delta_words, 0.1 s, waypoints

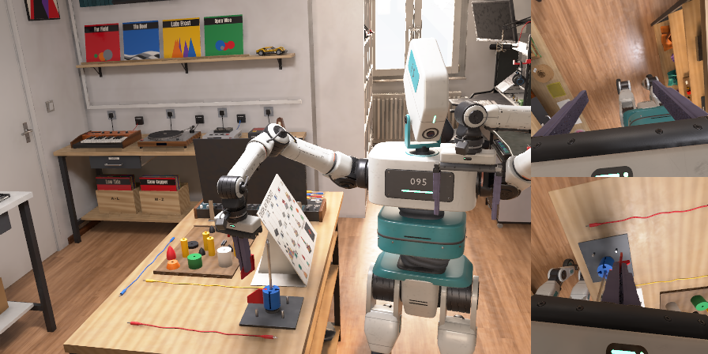R -105 702 1339, 7 99 12, -85 -1 52, 3. L 487 537 1255, 0 100 0, -92 0 39, 128. Base. Camera 890, -2 31 95, 100 7 0

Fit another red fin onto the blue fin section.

R right 23 down 14 near 8 ccw 9 close 3 L right 0 B500500500
